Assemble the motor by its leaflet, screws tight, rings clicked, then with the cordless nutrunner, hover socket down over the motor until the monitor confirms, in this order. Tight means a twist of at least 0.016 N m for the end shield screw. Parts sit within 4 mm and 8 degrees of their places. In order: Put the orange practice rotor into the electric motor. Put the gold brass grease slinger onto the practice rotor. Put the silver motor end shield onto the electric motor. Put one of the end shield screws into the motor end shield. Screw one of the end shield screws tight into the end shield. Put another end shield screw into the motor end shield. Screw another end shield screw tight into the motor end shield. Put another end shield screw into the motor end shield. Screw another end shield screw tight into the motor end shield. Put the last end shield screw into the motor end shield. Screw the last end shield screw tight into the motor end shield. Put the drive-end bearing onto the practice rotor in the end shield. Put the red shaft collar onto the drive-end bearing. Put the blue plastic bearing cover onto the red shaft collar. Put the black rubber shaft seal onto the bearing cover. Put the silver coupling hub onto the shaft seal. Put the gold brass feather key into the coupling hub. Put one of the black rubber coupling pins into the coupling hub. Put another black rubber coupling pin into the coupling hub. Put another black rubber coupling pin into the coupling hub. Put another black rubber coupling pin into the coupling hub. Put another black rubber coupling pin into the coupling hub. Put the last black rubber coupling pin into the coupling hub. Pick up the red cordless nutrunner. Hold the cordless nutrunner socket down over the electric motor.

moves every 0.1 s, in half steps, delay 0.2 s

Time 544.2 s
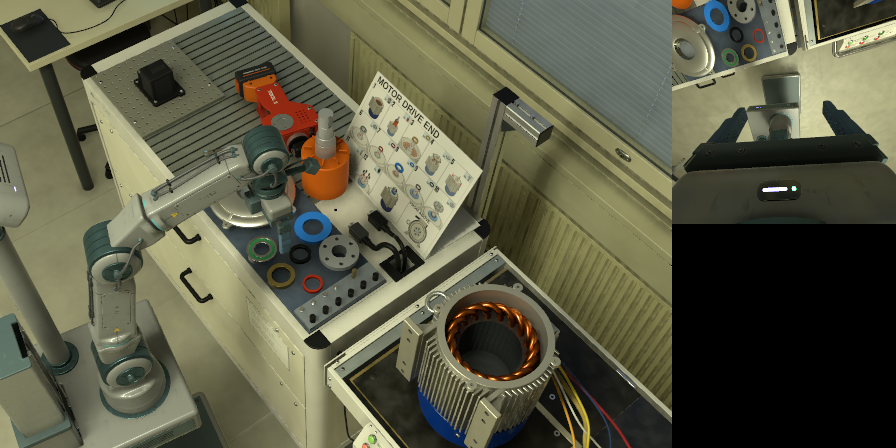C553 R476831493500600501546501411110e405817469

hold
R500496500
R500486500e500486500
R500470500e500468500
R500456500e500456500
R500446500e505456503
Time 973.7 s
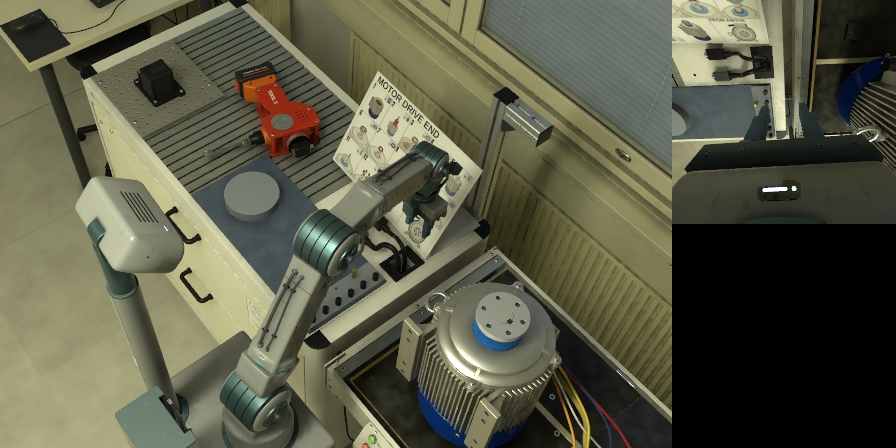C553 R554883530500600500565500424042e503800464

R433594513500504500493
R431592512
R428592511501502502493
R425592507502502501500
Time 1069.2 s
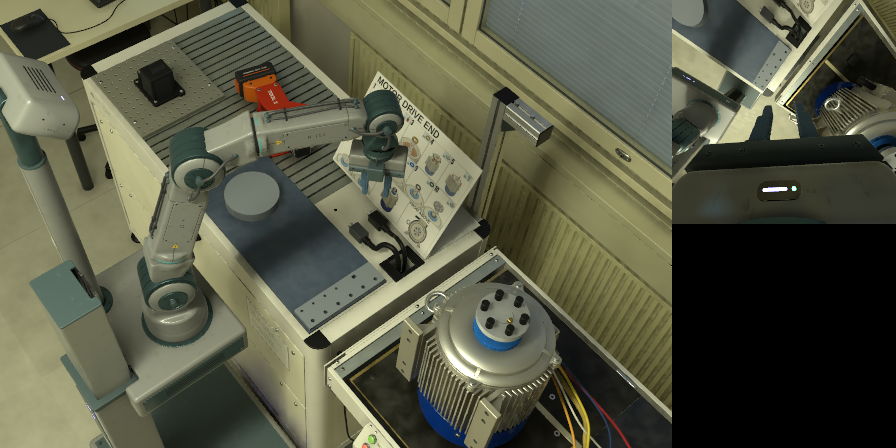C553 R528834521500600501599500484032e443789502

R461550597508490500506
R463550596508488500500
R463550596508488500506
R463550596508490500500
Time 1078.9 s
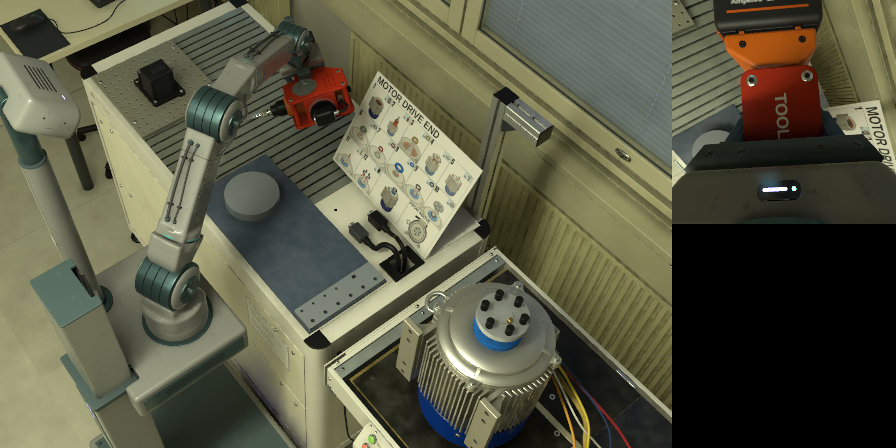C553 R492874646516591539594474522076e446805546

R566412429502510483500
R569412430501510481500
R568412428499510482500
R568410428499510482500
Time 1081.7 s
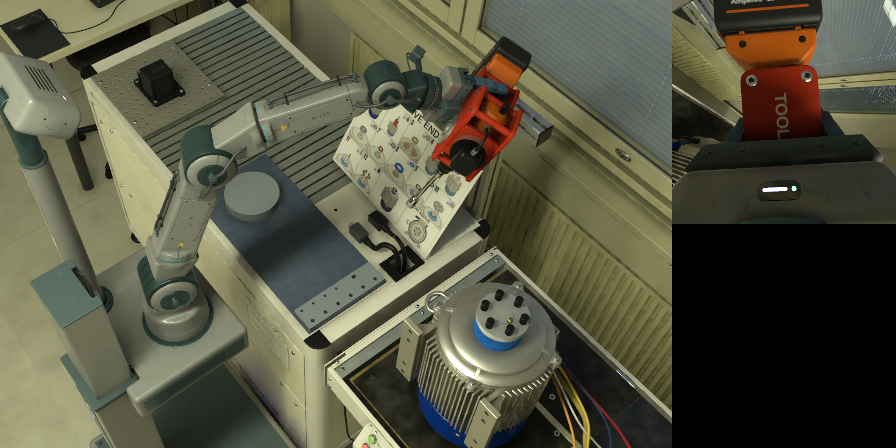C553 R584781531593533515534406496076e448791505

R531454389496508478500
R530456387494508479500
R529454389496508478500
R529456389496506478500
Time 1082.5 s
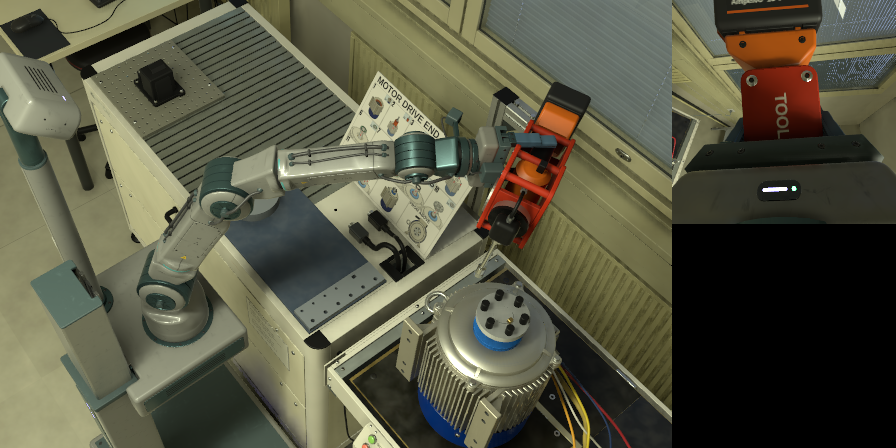C553 R600767485600507507507400499076e458794489

R499476480498502492500e508506492
R497484490499500496500e504504499
R497486495499500496500e502502499
Re500502500
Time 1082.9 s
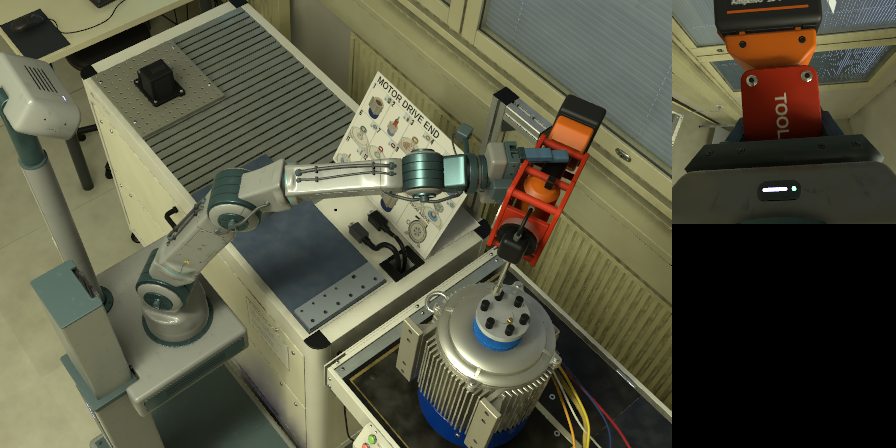C553 R602765477600501504501400500076e462797485

hold
R492488500
hold
R494488500499500496500
hold
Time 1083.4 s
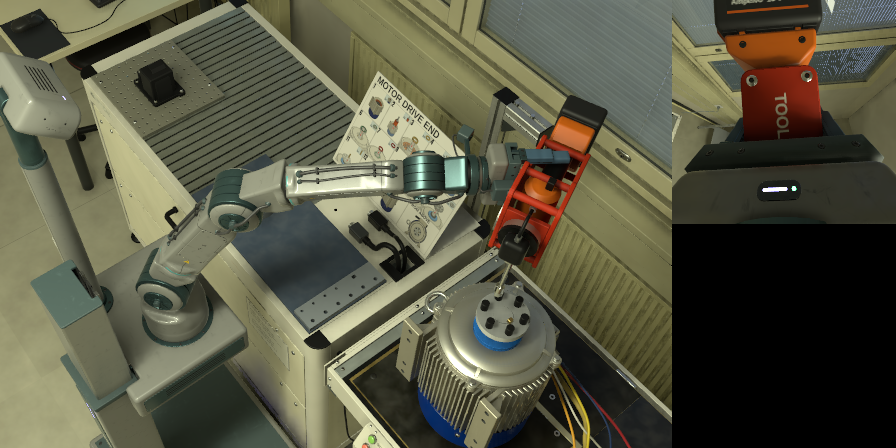C553 R602765476600501504501400500076e462797484

hold
hold
hold
hold
hold
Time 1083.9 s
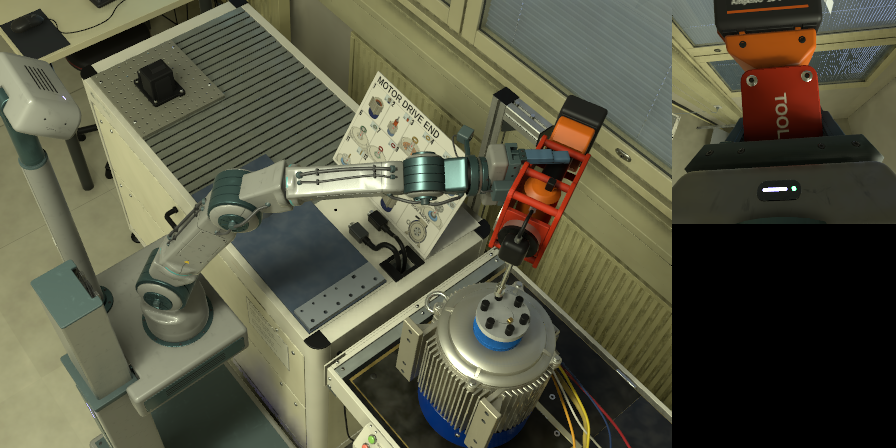C553 R602765476600500504500400500076e462797484

hold
hold
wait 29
R484496527499498502500
R476506558500496508500
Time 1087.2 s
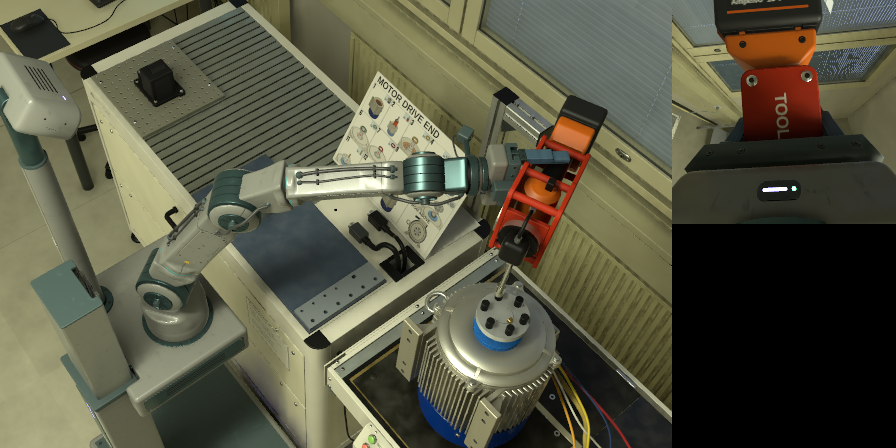C553 R602765476600500504500400500076e462797484

R464514592502496514500
R459516610502494516500
R456520617502494516500
R458522615503492518500
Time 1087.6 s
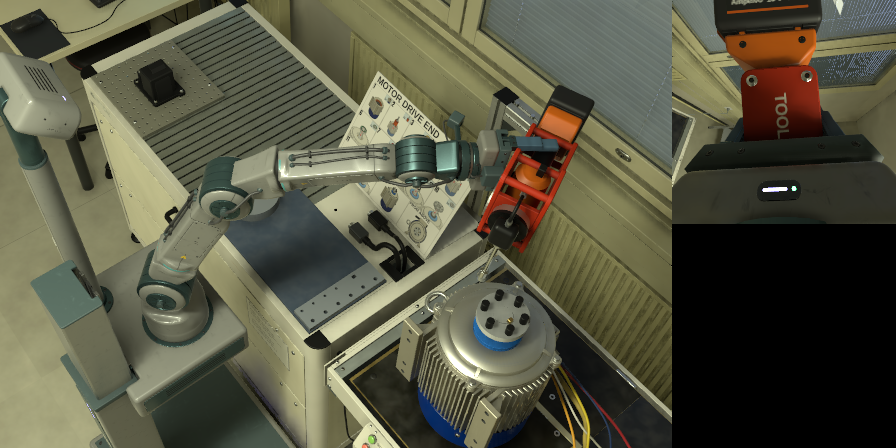C553 R598769488600508505508400498076e458794489

R457522611503492518500
R457522611501492518500
R457522611501494518500
R455524613503492518500
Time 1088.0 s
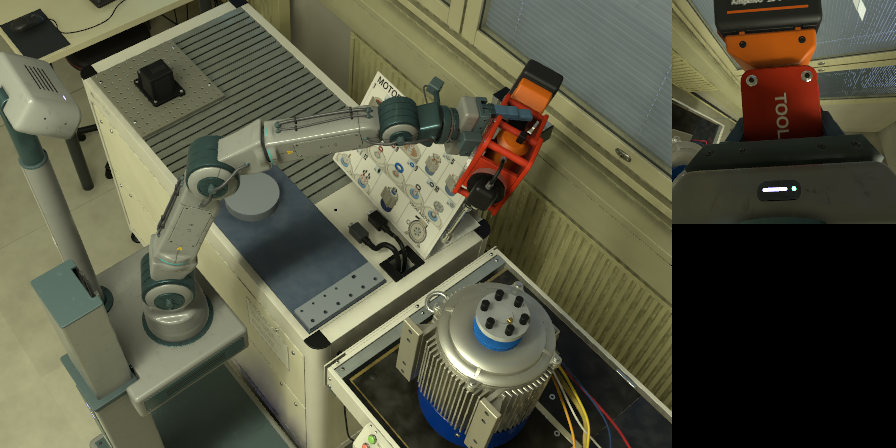C553 R590775512597521510521402496076e451791499

R455524611503492518500
R452528608503492518500
R449530604501492518500
R446536603501490518500
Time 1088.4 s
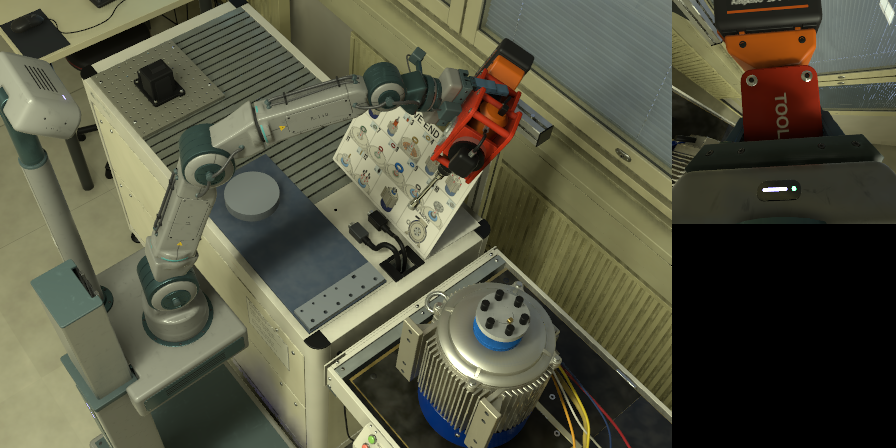C553 R582782534593535514535407496076e447790505

R443538600501492518500
R441540596503492520500
R438544595501492520500
R437546591501490518500
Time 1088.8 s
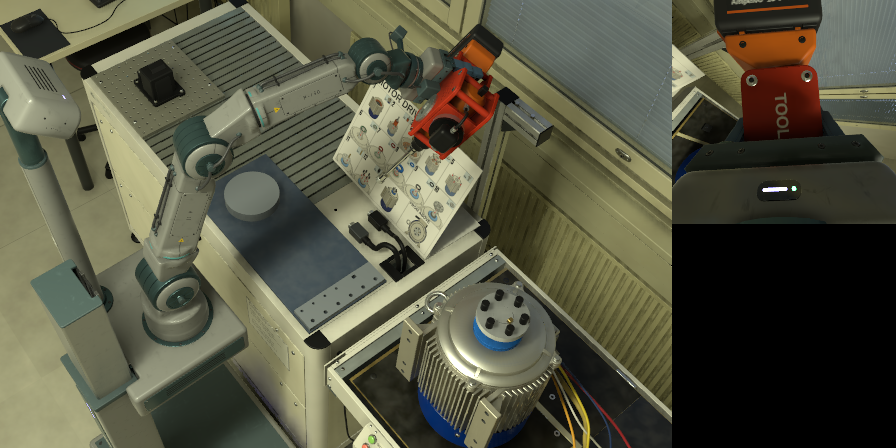C553 R572792555586547519548413496076e445790510

R436548587501490518500
R434548586501490518500
R433550582501492520500
R432554580501492518500
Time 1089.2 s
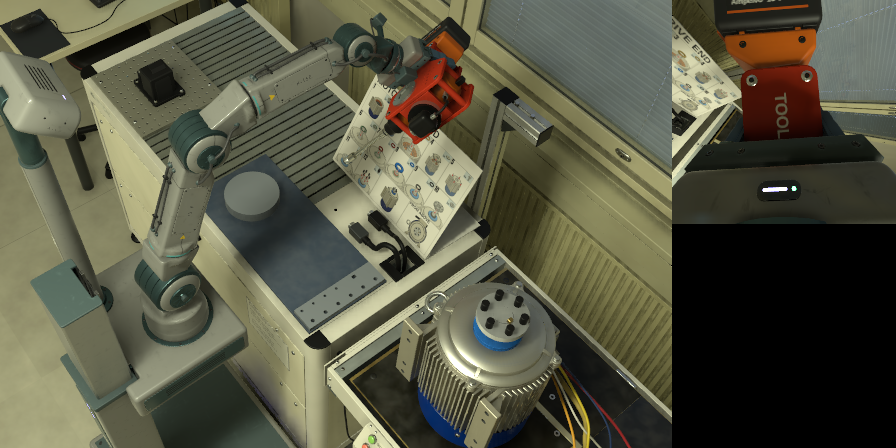C553 R560804575577558525561421498076e443791514

R429556577501490518500
R429556575499490519500
R428556571499492521500
R428558571499492519500
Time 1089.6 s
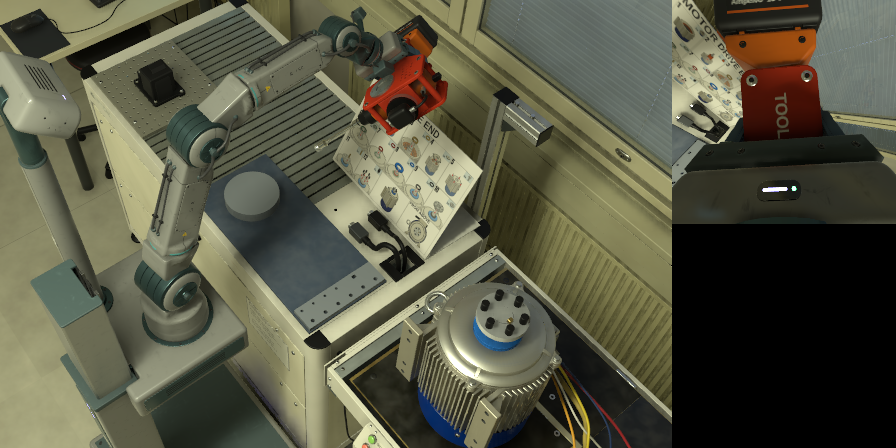C553 R547817592567568530571430501076e442791518

R427558569501490518500
R424558565501490518500e497508528
R423560562499490519500e497510530
R425560561499492519500e500512531
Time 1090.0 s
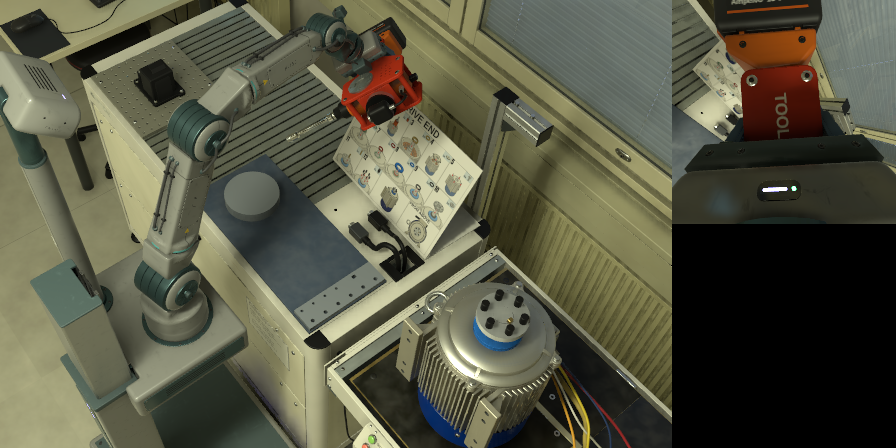C553 R533832608555577534580440505076e442793523

R425560561499492519500e504512530
R425560561499490519500e504514532
R425558559498490517500
R423560560498490517500
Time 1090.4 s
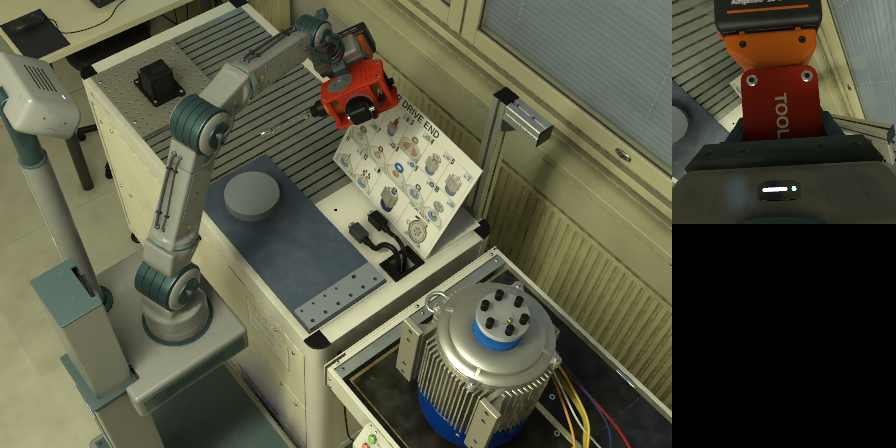C553 R519847622542583536587452510076e441795529

R425560559499490519500
R425560559499490519500
R426558559499490519500
R425558559499490519500
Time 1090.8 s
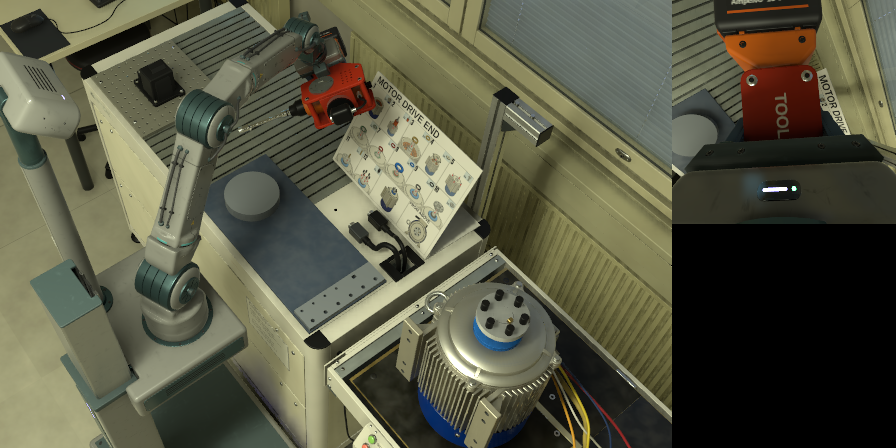C553 R504863636527588539592464517076e443799537

R425556559499490519500
R430554556498490517500
R445540541499492513500
R463522526500494508500
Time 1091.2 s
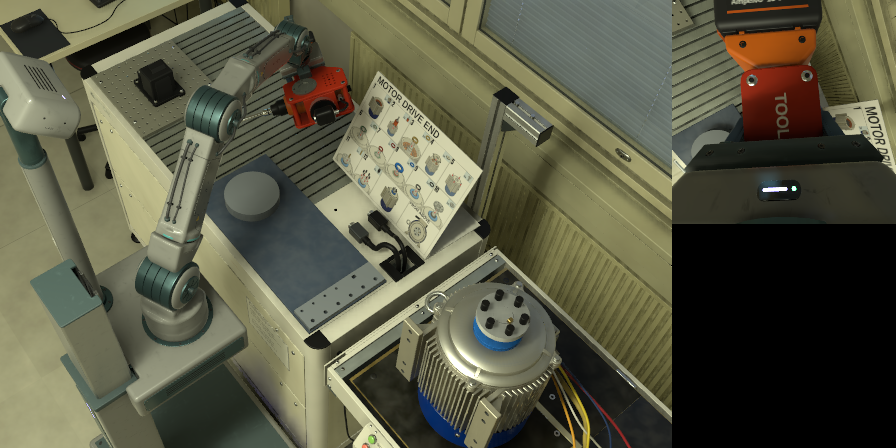C553 R489878649513591539594476524076e445806546

R481500507499498504500
R491488498
hold
R498484494501500502500
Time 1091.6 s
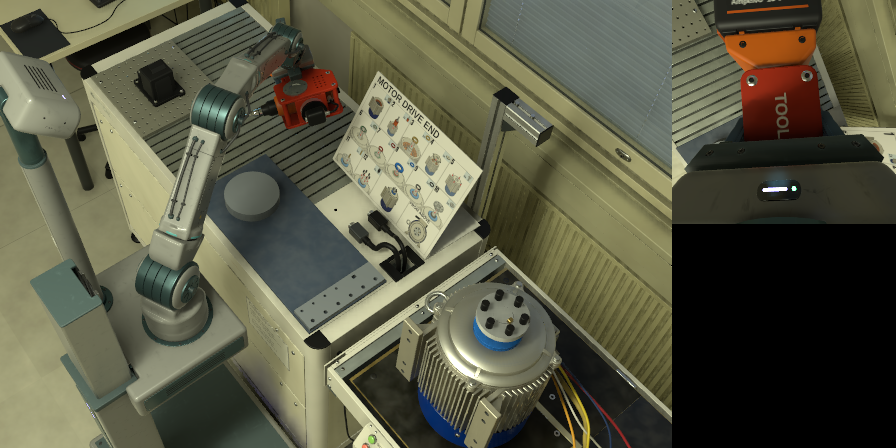C553 R482885655507592539594481527076e447811552

R500484492
R500484492
hold
hold
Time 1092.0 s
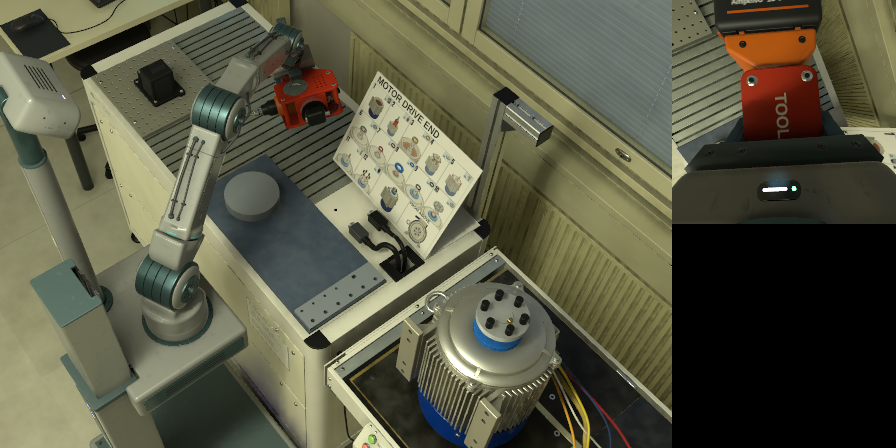C553 R482885655506592539595482527076e447811552

R496484493
R496482491
hold
hold
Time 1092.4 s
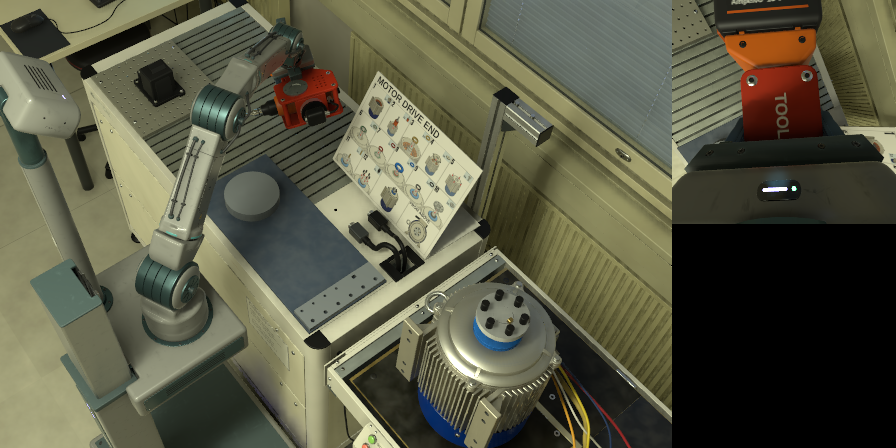C553 R482885655506592539595482527076e447811552

hold
R488504509499498504500
R476526525500496508500
R464550543499494511500
